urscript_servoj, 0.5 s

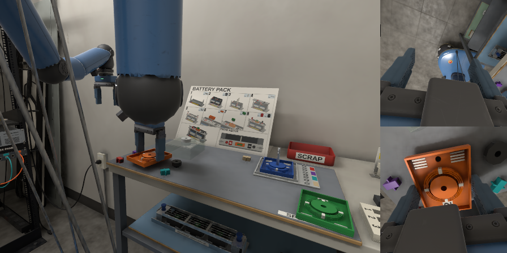R joints -31 -7 106 0 -99 51, 349 -51 44, 0 0 -100, -34 -94 0, 89. L joints 11 26 88 0 -114 -11, 569 308 177, 0 0 -100, 0 -100 0, 94. Torso joints 801. Base. Camera -188 -376 261, 93 32 -20, 33 -94 3
servoj([-0.5490, -0.1154, 1.8550, -0.0014, -1.7356, 0.8939]) # right
rq_move(13) # right
servoj([0.1859, 0.4529, 1.5382, -0.0001, -1.9913, -0.1859]) # left
rq_move(0) # left
set_torso([0.801])
set_base([0.000, 0.000, 0.0000])

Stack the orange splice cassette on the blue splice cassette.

servoj([-0.2958, -0.1211, 2.0694, 0.0043, -1.9470, 0.6012]) # right
rq_move(26) # right
set_base([0.000, 0.000, -0.0001])
